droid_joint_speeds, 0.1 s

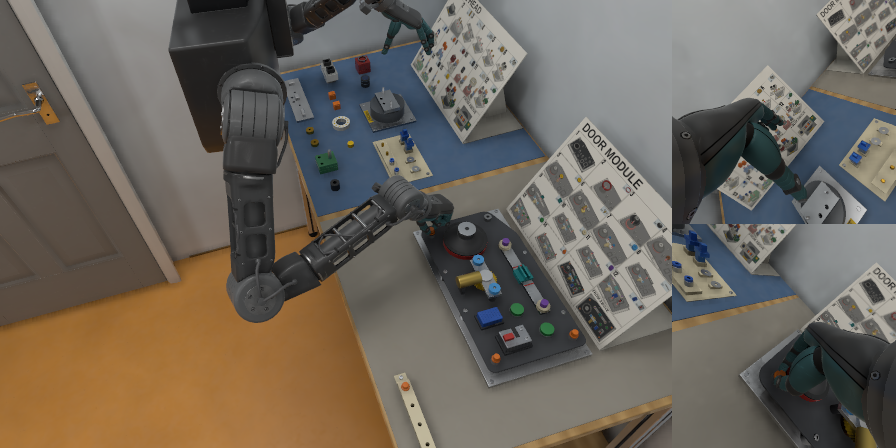R joints -17 36 -9 129 31 -63 -2, 396 -218 65, 3 -2 -100, 86 50 2, 1, tips 15 35 124, 16 57 125, 7 45 63, -11 43 55. L joints 5 42 -2 142 41 -95 25, 417 252 254, 0 -1 -100, -98 20 0, 96, tips 15 12 123, 21 -106 124, 4 -106 125, -13 -107 122. Torso joints 467. Base. Camera 161 -1026 1097, 0 64 -77, 99 -10 -8

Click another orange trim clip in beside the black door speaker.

[0.00, 0.00, 0.00, 0.00, 0.00, 0.00, 0.00, 1.00, 0.000, 0.000, 0.000, 0.000, 0.000, 0.000, 0.000, 0.000, 0.000, 0.000, 0.000, 0.000, 0.00, 0.00, 0.00, 0.00, 0.00, 0.00, 0.00, 0.00, 0.000, 0.000, 0.000, 0.000, 0.000, 0.000, 0.000, 0.000, 0.000, 0.000, 0.000, 0.000, 0.000, 0.000, 0.000, 0.00]
